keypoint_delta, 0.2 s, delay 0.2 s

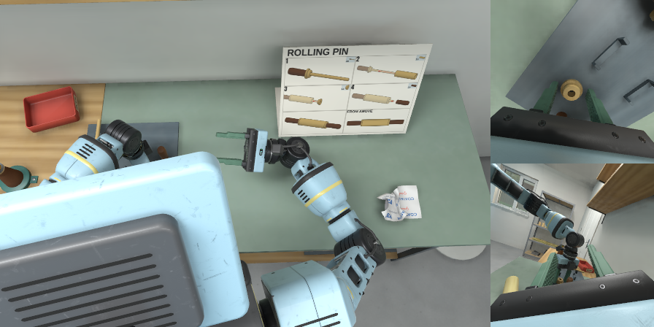R -65 879 395, -97 -25 -4, 11 -55 83, 56. L -315 1075 422, 1 100 0, -53 0 84, 52. Base. Camera 1097, 0 93 37, 100 0 0

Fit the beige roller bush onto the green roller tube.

R500500500 L500500500513500479487500520 B500500500
